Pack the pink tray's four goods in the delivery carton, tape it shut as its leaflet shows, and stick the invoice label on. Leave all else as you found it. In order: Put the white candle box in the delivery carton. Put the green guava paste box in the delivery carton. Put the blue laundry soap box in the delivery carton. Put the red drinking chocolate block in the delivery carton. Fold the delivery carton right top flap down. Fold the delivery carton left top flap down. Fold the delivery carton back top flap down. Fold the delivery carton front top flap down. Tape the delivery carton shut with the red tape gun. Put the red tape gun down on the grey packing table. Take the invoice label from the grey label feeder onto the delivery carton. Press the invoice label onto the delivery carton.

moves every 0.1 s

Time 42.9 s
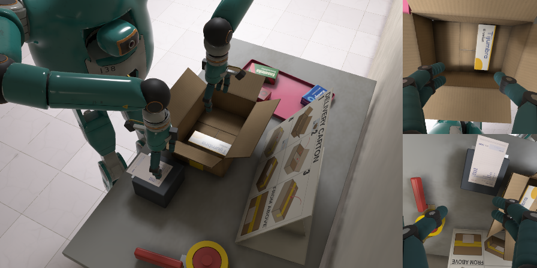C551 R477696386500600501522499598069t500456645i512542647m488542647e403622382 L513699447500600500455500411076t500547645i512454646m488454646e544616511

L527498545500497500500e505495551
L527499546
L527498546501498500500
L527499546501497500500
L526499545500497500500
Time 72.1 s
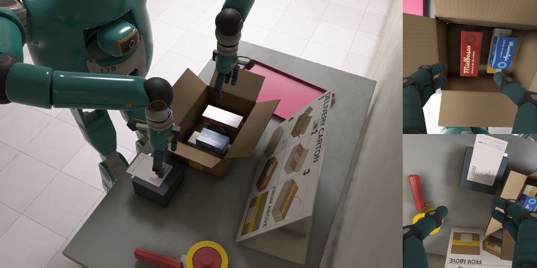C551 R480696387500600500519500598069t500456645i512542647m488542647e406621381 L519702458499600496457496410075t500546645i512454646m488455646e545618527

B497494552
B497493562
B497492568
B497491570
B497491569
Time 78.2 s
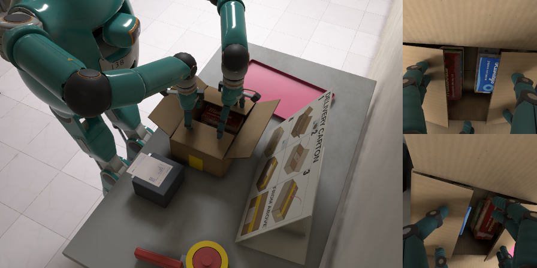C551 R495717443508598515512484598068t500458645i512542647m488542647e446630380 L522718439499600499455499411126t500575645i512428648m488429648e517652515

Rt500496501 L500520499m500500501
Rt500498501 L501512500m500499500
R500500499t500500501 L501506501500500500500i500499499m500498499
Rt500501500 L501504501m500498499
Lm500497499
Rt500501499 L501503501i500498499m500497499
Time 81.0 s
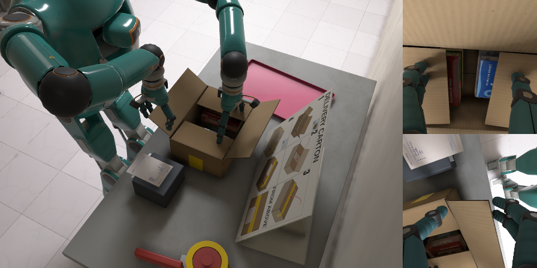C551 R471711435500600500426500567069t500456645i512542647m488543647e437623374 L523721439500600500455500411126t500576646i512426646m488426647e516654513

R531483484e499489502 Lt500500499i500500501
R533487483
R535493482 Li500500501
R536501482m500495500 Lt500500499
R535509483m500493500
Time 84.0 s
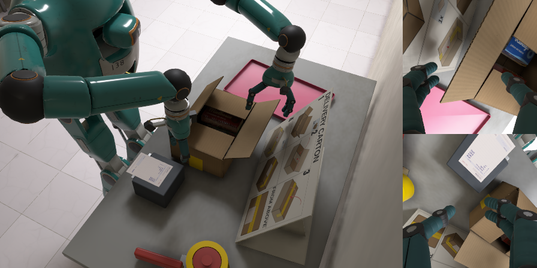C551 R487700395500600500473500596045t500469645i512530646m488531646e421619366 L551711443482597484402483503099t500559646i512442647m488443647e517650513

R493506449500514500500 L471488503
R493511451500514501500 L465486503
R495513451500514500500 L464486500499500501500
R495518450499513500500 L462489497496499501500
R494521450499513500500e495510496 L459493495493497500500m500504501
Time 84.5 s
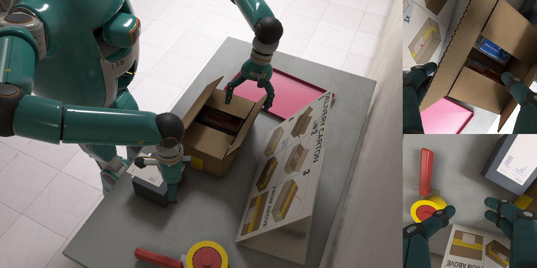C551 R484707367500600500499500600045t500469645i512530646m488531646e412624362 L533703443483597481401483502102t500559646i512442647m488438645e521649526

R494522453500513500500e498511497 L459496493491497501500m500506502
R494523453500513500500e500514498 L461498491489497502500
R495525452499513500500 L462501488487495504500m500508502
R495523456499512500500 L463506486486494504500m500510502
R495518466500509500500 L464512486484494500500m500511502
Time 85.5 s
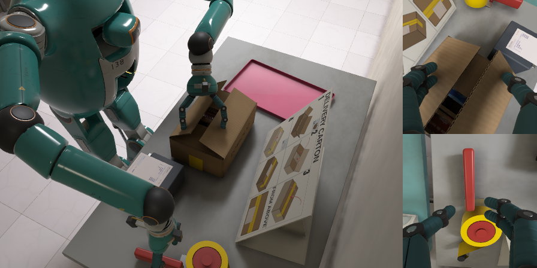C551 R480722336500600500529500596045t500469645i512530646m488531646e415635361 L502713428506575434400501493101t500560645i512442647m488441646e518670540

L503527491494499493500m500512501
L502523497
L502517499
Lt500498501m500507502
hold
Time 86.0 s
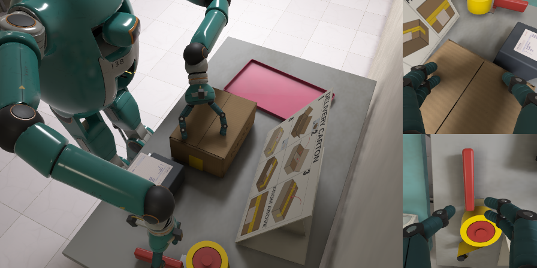C551 R480722336500600500529500596045t500469645i512530646m488531646e415635361 L503718426510569428401506492100t500560645i512442647m488445646e516675541

Lm500506502
Lt500498501
hold
R502499498 Lm500506502
Lt500498501m500505501
hold
R501500498
Lm500504501
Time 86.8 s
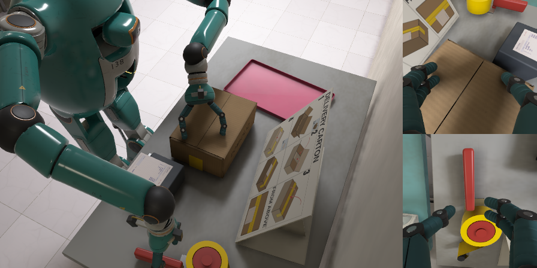C551 R480722336500600500529500596045t500469645i512530646m488531646e415635361 L502718426510569428400506492099t500559646i512442647m488444647e516676541

R501502498
R500520499500501500500
R500543499501502500500e510521502 L504513499m500504501
R500547499e511524504 Lm500503501
R501535499 L504512499
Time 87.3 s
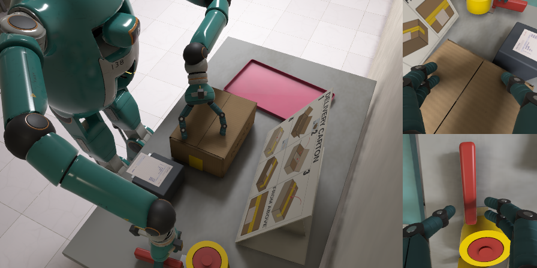C551 R479736336499600501530499595045t500469645i512530646m488531646e418643362 L502718426510569428400506492099t500559646i512442647m488443647e516676541

R501519498
Lm500502501
hold
Lm500501501
R501501499 Lt500499500
hold
Rt500504500i500496500m500495500 Lm500500501
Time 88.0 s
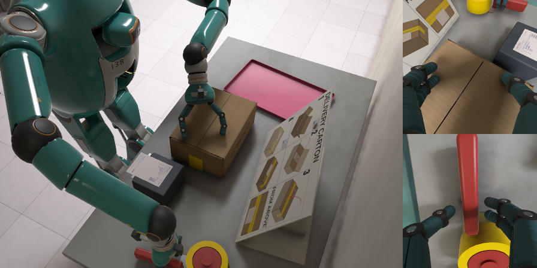C551 R479741336500600500530500595045t500469645i512530646m488531646e419646363 L502718426510569429401506492099t500559645i512442647m488444647e516675541

hold
Ri500496500
Rt500504500i500496500m500496500 Lt500499501
Rt500504500i500496500m500496500 Lm500499500
Ri500496500m500496500
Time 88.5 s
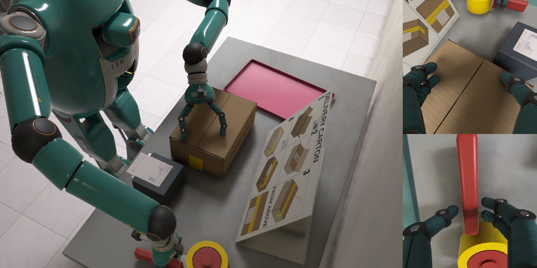C551 R479741336500600500530500595034t500474645i512525646m488525646e419646363 L502718426510569429401506492099t500559646i512442647m488443647e516675541

Rt500504500i500496500m500496500
Rt500504500i500496500m500496500 Lm500498500
Ri500496500m500496500
Rt500504500i500496500m500496500
Rt500504500i500496500m500496500 Lt500501500m500498500
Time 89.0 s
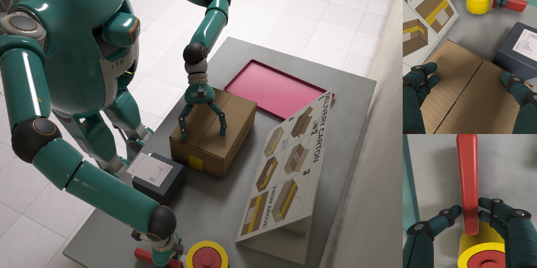C551 R479741336500600500530500595023t500479645i512519646m488519646e419646363 L502718426510569429400506492098t500558646i512442647m488443647e516675541

Ri500496500m500496500
Rt500504500i500499500m500501500
Rt500502499i500498499m500498499 Lm500497500
Rt500506498i500495498m500494498
Rt500510496i500491497m500490497
Lm500496500
R501499499t500510496i500491497m500491497
R502490500499501500500 Lt500501500
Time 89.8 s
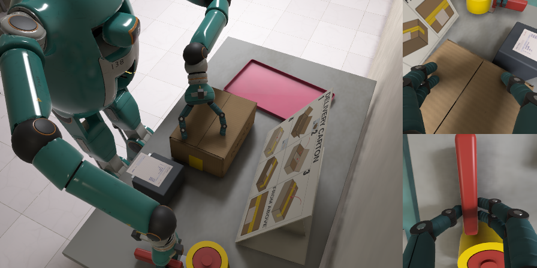C551 R479740336500600500530500595018t500483645i512517646m488517646e419646363 L502718426510569429400506492099t500559646i512442647m488443647e516675541

R503469500497501500500
R504452500496500499500t500510496
R506446500495500499500e489465498 Lt500501500m500496500
R508447499495501499500m500489496e494468501
R511448497494501499500e497472502
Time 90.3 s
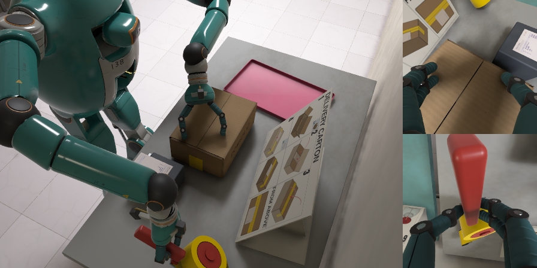C551 R483714335502600491531508595018t500483644i512517646m488519647e415631362 L502718426510569429400506492100t500559645i512442647m488442647e516675541

R513448496494500499500e500477503
R516450496496500500500e506481506
R519447494497500499500e510481508 L504512500
R516448495e512483508 Lt500501501m500497499
R511456496i500493498m500488495e509486507
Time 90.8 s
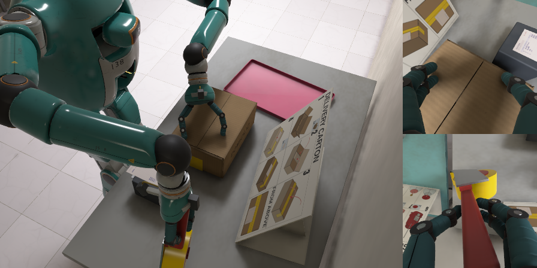C551 R491685333502599484532514594018t500483645i512516645m488519647e418620365 L502718426509569428400506493100t500559645i512442647m488441647e516675541

R506476498
hold
Lt500501500
Lm500498500
hold
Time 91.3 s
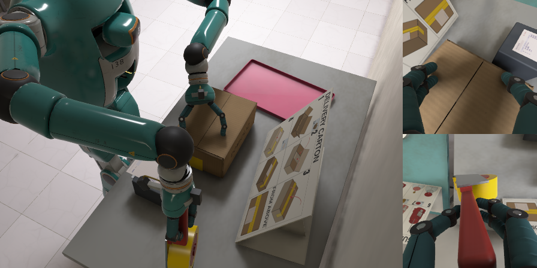C551 R491682333502599484532514594018t500482645i512516646m488518646e419618366 L502718426509569428400506493100t500559646i512442647m488441646e516675541

hold
R501500500
R501501500
Lm500499501
hold
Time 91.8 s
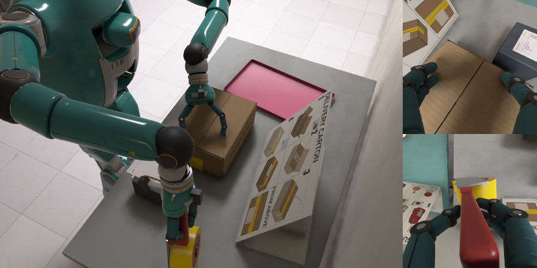C551 R491683333503599484532514594018t500482645i512516646m488518646e419618366 L502718426509569428400506493100t500559646i512442647m488441646e516675541

hold
Rt500514495i500492498m500487496
Rt500522489i500485494m500480492
Rt500527486i500481492m500476489
Rt500527486i500480492
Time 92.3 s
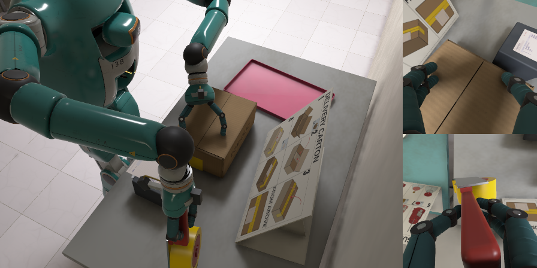C551 R491683333503599484532514594016t500483644i512516646m488517646e419618366 L502718426510569428400506492100t500559646i512442647m488442647e516675541

Rm500476489 Lm500499500
hold
hold
R505480512504501499500
R510461524507502499500
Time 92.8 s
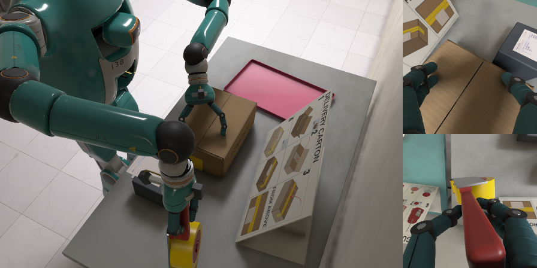C551 R493677336503599488533510594016t500483644i512516646m488517646e419617366 L502718426509569429400506492100t500559646i512442647m488441647e516675541

R514454531509503498500
R514460532509503499500
R516466535509502499500e512486511
R517472538509502498500e512487510
R518476542510503498500e512492509
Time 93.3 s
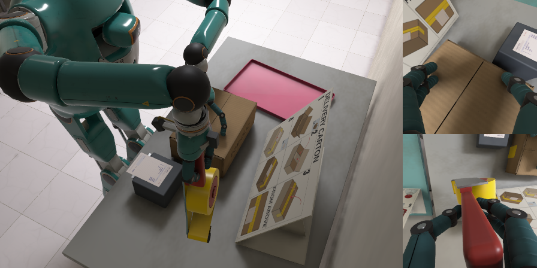C551 R501658356507600504538494592016t500483644i512516646m488517646e424610371 L502718426509569428400506492100t500559646i512442647m488441647e516675541

R519477544510503498500e513492510 Lm500500501
R520482545509502498500e513493511 Lm500501500
R521487546509502498500e513495510 Lm500501500
R521493547509502498500e512498509
R521499548508502498500e513501508
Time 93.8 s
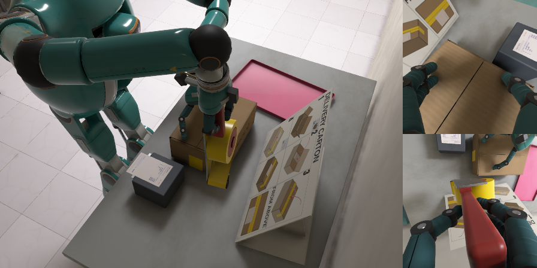C551 R512651383511597520541478588016t500483644i512516646m488517646e432607376 L502718426509569428400506493100t500560645i512442647m488442646e516676541

R521497548508502497500e512500509
R520499547508502498500e514501510 Lt500499500
R521501547508502498500e516502511
R523500548507502498500e518502514 Lm500500501
R525499547e521500520
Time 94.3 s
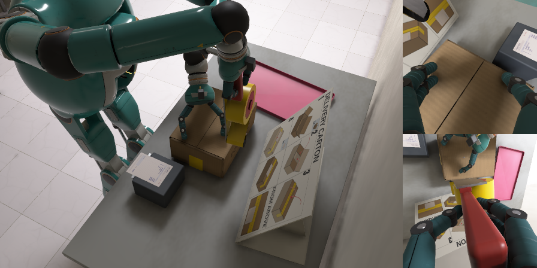C551 R524651410515594531543466583016t500484644i512516646m488517646e440608383 L502718426509569428400506492100t500559645i512442647m488441646e516675541

R526499548502500499500e525499526 Lm500501501
R525501547e525500529 Lt500500501
R523501547e524500531
R519503548500500500500e521500530
R515506550e519501529
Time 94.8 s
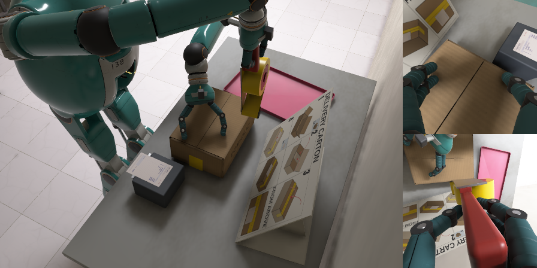C551 R536652437515594531543466583016t500484644i512516646m488517646e454607399 L502718426509569428400506492100t500559646i512442647m488442647e516675541

R510508551499500500500e516501528
R507508551499501500500e515500529
R504511552499501501500e513500530
R502513551498500501500e512501532 Lt500499501
R499514550497500501500e511502532 Lm500501501
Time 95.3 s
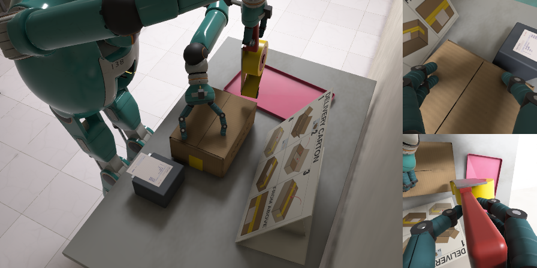C551 R538659466513596526544470585016t500484644i512516646m488517646e462608416 L502718426509569428400506492100t500560646i512442647m488442647e516675541

R496516548497500502500e509503531
R494523541497500502500e508506526 Lt500499500
R494530532497500502500e507509521
R494538518497500502500e506512511 Lm500502500
R494543506497500502500e505515502
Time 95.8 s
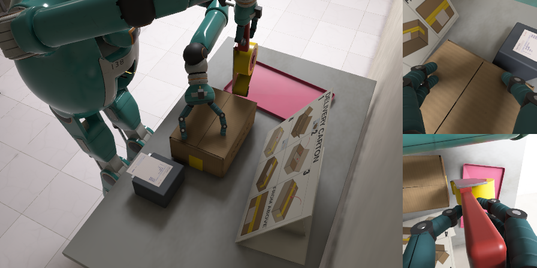C551 R535676483509598520545478586016t500484644i512516646m488517646e467612430 L502718426510569428400506492100t500559645i512442647m488441647e516676540

R497528499498500501500e503510498
R499508499e500502499
hold
hold
R501501498502502502500
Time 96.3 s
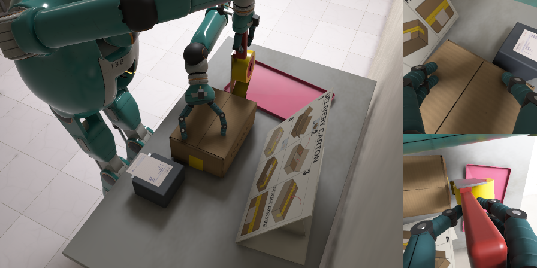C551 R534680483509598518546480587016t500484644i512516646m488517646e467615430 L502718426509569428400506492100t500560645i512442647m488442646e516675541

R500501496502504503500 L503513500
R499501494501504504500t500526487i500479491m500475489 Lt500498501m500502501
R498500493499503504500 L503514500
R496500491495501506500
R496499489491500507500 Lm500503501
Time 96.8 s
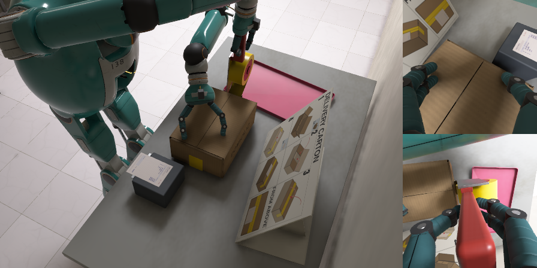C551 R532681480501599514552488585016t500483645i512515646m488516646e468616431 L502718426509569428400506493100t500559646i512442647m488441646e516675541

R498499492489500507500
R500499496488500507500t500528486i500482492m500478490
R500499497488500507500
R500499497489500507500t500530484i500484493m500480492
R498496494492500505500 Lm500504501
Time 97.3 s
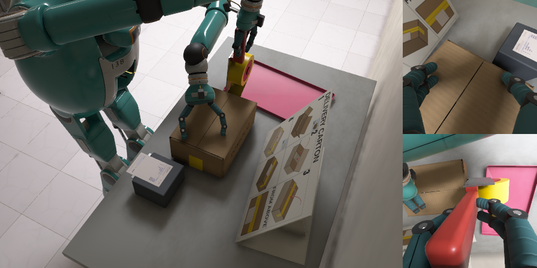C551 R532681479490599497552508585016t500484646i512516646m488518646e469623450 L502718426509569428400506493100t500559646i512442647m488441646e516675541

R495494492t500527485i500480492m500476490 Lt500498500
R496494491
hold
hold
hold
R494491488499500501500 Lt500498501
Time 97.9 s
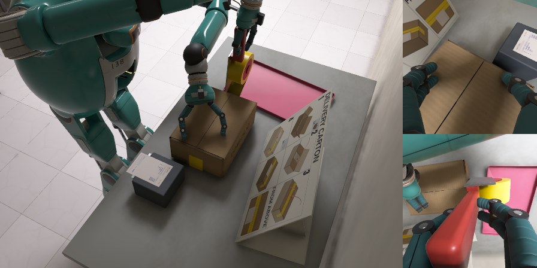C551 R532679478490599497552508585016t500484645i512517646m488518646e469622450 L502718426510569428400506492100t500560645i512442647m488442646e516676540

R490482481502500499500
R488479476505500497500e491467451
R487484474506500497500e487472451
R486489472506500497500
R485492470506500497500 Lt500497501
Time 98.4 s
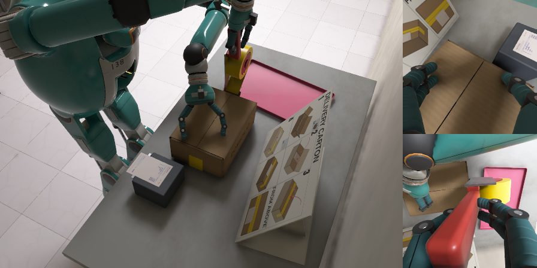C551 R527671469499599513552490585017t500485645i512517646m488519646e464608422 L502718426510569428400506492100t500559645i512442647m488442646e516676540

R485495469507500497500 Lm500504501
R485498469506500498500t500525486i500477491m500473489 L503513500
R485502471505500499500e482499465 L503509500
R486505471504499499500e481500468 L503505500
R485506470502499499500e480501470 L503501500m500505501
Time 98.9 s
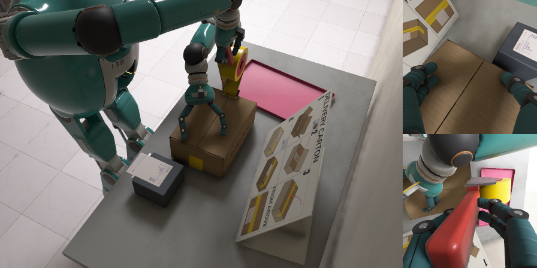C551 R520669455508595530550471582016t500485645i512517646m488519646e452607397 L502718426510570429400506492100t500559646i512442647m488442647e516675540

R484507470502500500500e481503473 L500498502
R484507471501500500500e480503475 L484498509501499498500
R484507472501500500500e480503477 L466499518t500501500m500499500
R485508475501500501500t500526485i500479491m500475490e482505480 L454501523m500497500
R487507479501500501500e485505484 L456500522t500502499m500497499
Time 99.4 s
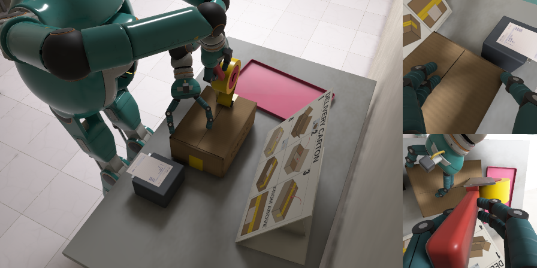C551 R512670440511593536549463579016t500484645i512517646m488518646e440609382 L490716433511570430401508491097t500558646i512442647m488445647e514679542

R489507480501500501500e486504486 L469502515
R489508481501500500500e486505487 L484506507
R489508480501500500500e485505487 L494509502m500499500
R489507480501500501500e485505488 L499509500
R489508481501500501500e486506488 L500510501
